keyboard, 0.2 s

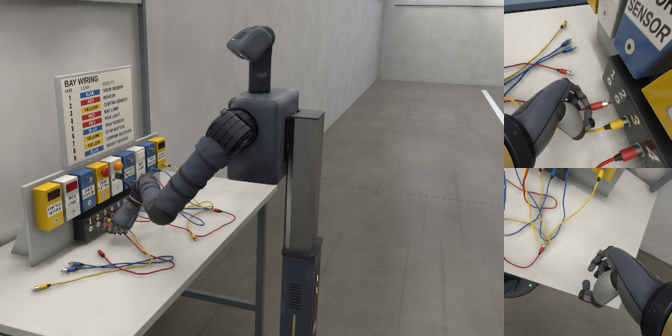R -70 595 2151, 41 84 -35, -76 53 37, 10, tips 18 29 107, 17 65 108, 6 43 75, -10 40 66, -22 39 60. L -499 769 1716, -44 82 37, 29 -26 92, 0, tips 17 -36 106, 19 -54 108, 6 -45 66, -10 -42 59, -22 -41 53. Base. Camera 803, 1 29 96, 100 -2 0

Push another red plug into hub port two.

L> a2 f3 w1 index 1 0 1 middle 0 0 -1 ring 0 0 -2
